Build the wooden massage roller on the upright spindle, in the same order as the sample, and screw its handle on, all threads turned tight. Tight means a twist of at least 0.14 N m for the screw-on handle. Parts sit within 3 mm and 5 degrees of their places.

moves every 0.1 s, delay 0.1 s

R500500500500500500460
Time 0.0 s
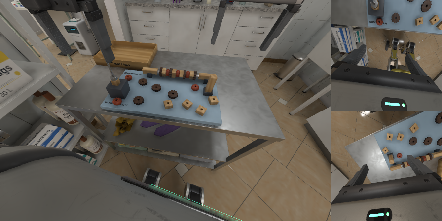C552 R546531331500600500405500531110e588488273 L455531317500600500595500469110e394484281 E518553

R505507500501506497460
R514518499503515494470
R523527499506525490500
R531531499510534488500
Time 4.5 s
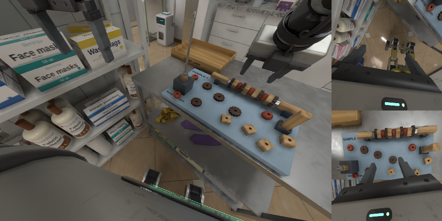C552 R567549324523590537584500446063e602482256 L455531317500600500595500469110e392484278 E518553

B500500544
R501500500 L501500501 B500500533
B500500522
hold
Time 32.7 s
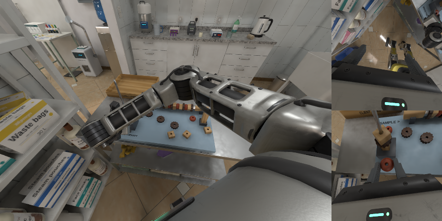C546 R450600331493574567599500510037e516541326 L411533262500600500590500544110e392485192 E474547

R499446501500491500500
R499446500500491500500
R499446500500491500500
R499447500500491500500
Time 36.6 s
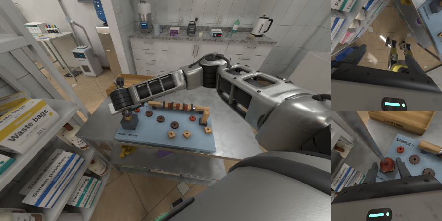C546 R450595349468575558587499549051e536540333 L411533261500600500590500544110e392485192 E474547

R501499499
R506499490
R513499480
R524500480499500500500
R532503488498501499512e525497503
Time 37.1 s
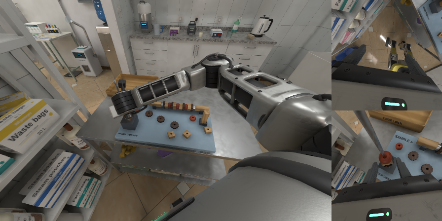C546 R454595344467575558587500549051e538540333 L411533261500600500590500544110e392485193 E474547

R537510507496502498500e533498502
R536517524495502497500e536498501
R528526534494502497500
R518532537495502497500
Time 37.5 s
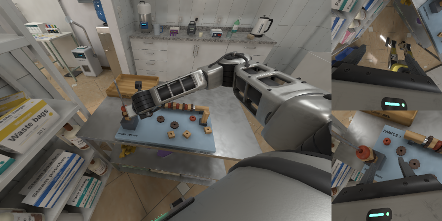C546 R468600349471579554588500547063e551539334 L411533261500600500590500544110e392485193 E474547

R512537538495502497500
R508537536495501497500
R505531531496501498500
R504523523497501499500
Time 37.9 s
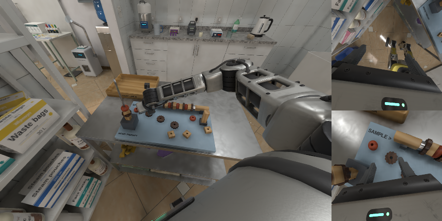C546 R473615364476584549589499545063e555543333 L411532261500600500590500544110e392485192 E474547

R502512512
R500503504
hold
hold
hold
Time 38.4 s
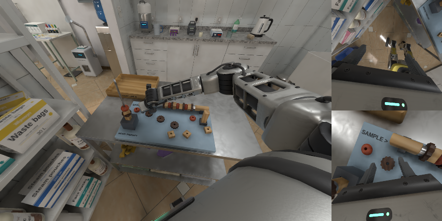C546 R474619369477585547590500544063e553546333 L411532261500600500590500544110e392485192 E474547

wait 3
R499506501
R498513502e494503499
R498517503
R498515504
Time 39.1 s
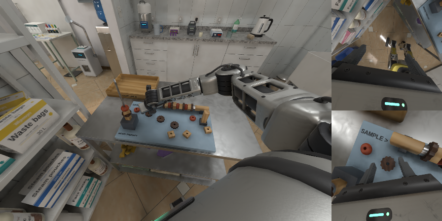C546 R473622369477585547590500545063e552547332 L411533262500600500590500544110e392485192 E474547

R499511502
R500505501
R500502500
hold
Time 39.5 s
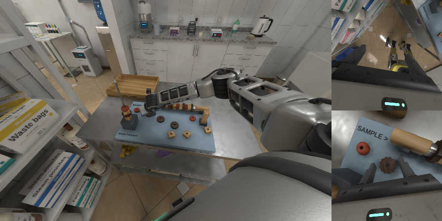C546 R473627370476585547590500545063e550549332 L411533261500600500590500544110e392485192 E474547

R500500500
R500499501500500500472
hold
R500500500
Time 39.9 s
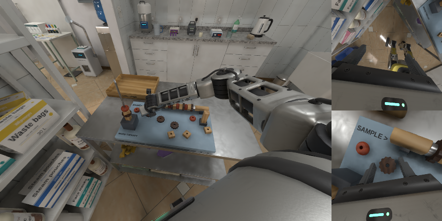C546 R473627370476585547590500545051e550550332 L411533261500600500590500544110e392485192 E474547

hold
R500498500
R500487500
R500473499
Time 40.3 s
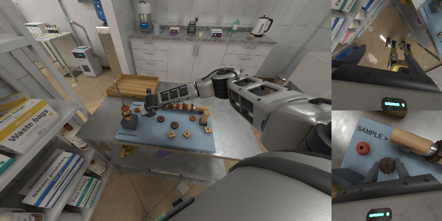C546 R473625370477585547590500544046e550549332 L411533261500600500590500544110e392485192 E474547

R498459497
R495449495500499500500
R494445494e503469505
R494445493500499500500e501469504
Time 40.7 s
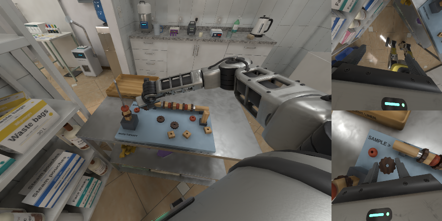C546 R471605368476585547589500545046e553538334 L411533261500600500590500544110e392485192 E474547

R494445493
R494445492500499500500
R494445492
R493446493500499499500
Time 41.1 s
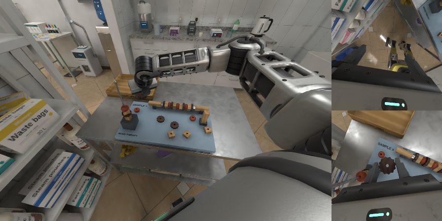C546 R469584365475585547589500546046e554530335 L411533261500600500590500544110e392485192 E474547

R492446493
R491446493500499500500
R489450493e490474497
R484457492500499500500
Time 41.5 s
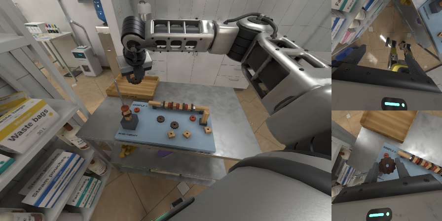C546 R466561362475585547588500547046e552520334 L411533262500600500590500544110e392485193 E474547

R474471483
R466485474500499500500
R467496473500499500500
R474500478
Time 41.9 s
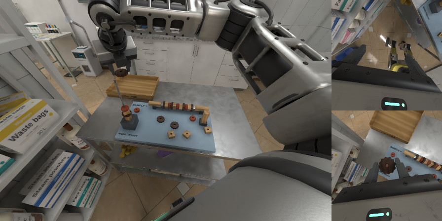C546 R454551354475585547587499549046e542512333 L411533261500600500590500544110e392485192 E474547

R486501488
R495501496
hold
hold
hold
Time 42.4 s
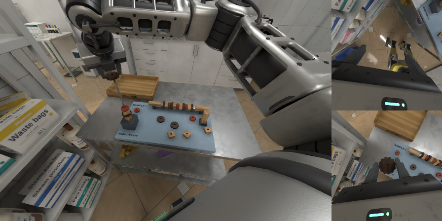C546 R449551350474585546587500549046e535512331 L411533261500600500590500544110e392485193 E474547

hold
R501503500
R502506501
R501509501
R500513500
R500523499
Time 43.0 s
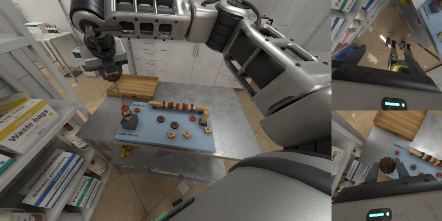C546 R449553350474585546587500549046e535513332 L411533261500600500590500544110e392485192 E474547

R501533500
R501542501
R500548500e499519502
R500550499e499522502
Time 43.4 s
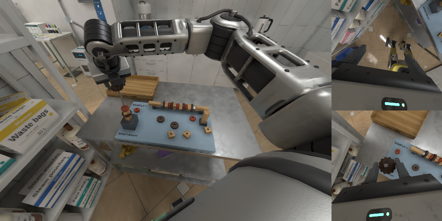C546 R450569350474585546587500549046e535521333 L411533261500600500590500544110e392485192 E474547

R500548499e497523501
R500539500
R500529500
R500514500
